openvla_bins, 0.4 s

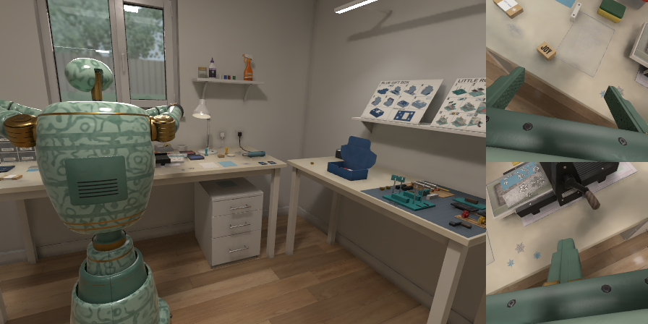R -636 -96 1447, -13 49 86, 99 -1 16, 0. L -920 -72 1325, -50 54 67, 73 -15 67, 110. Base. Camera 501, 4 -97 -26

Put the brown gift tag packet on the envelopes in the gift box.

128 128 128 128 128 128 0 128 128 128 128 128 128 255 165 172 111
